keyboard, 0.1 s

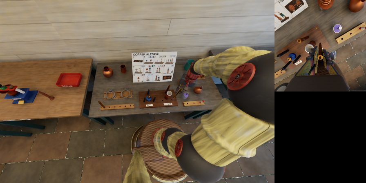R 335 678 364, -1 100 0, 90 1 -44, 14. Base. Camera 872, 0 88 47, 100 0 0

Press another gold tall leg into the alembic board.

> f8 x14
